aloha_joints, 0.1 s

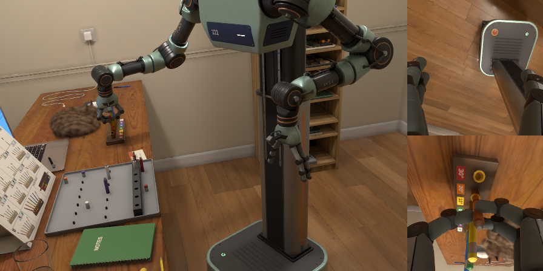R joints -2 42 91 23 -95 14, 384 -546 853, -10 -33 -94, 97 -24 -2, 0, tips 0 -9 128, 12 8 130, -12 5 129. L joints -57 14 141 8 -83 101, 130 260 840, 0 0 -100, 0 -100 0, 126, tips 0 75 145, 12 -74 147, -12 -74 147. Torso joints 788. Base. Camera 895 1005 1429, -49 -77 -40, -82 57 -9
[-0.995, 0.242, 2.455, 0.134, -1.448, 1.758, 1.00, 0.000, 0.075, 0.145, 0.012, -0.074, 0.147, -0.012, -0.074, 0.147, -0.028, 0.738, 1.589, 0.403, -1.665, 0.236, 0.00, 0.000, -0.009, 0.128, 0.012, 0.008, 0.130, -0.012, 0.005, 0.129, 0.788, 0.000, 0.000, 0.000]

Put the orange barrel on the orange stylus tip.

[-0.995, 0.241, 2.456, 0.133, -1.449, 1.758, 1.00, 0.000, 0.075, 0.145, 0.012, -0.074, 0.147, -0.012, -0.074, 0.147, -0.022, 0.731, 1.561, 0.402, -1.653, 0.229, 0.15, 0.000, -0.020, 0.129, 0.012, 0.019, 0.130, -0.012, 0.019, 0.130, 0.788, 0.000, 0.000, 0.000]
